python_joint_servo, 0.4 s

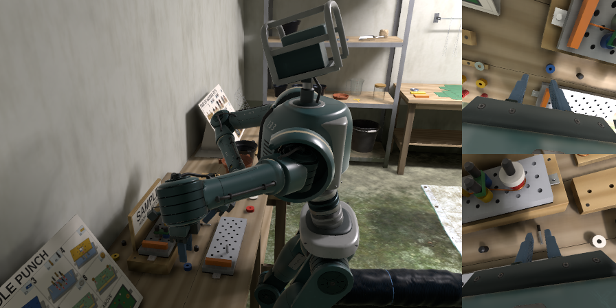R joints 76 19 -120 126 25 -91 121, 354 -59 39, 60 -2 -80, -1 -100 2, 24. L joints 101 51 -123 125 -98 66 -106, 353 201 87, 0 0 -100, 0 -100 0, 43. Torso joints 415. Base. Camera 50 1036 781, 17 -90 -40, -98 -18 -2
right.servo_j([1.329, 0.336, -2.097, 2.205, 0.442, -1.589, 2.120])
right.gripper.move(0.024)
left.servo_j([1.765, 0.882, -2.149, 2.176, -1.718, 1.149, -1.852])
left.gripper.move(0.043)
torso.move(0.415)
base.move(0.000, 0.000, 0.000)

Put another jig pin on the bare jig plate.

right.servo_j([1.284, 0.278, -2.182, 2.203, 0.277, -1.698, 2.214])
left.servo_j([1.760, 0.877, -2.150, 2.172, -1.721, 1.146, -1.849])
torso.move(0.417)
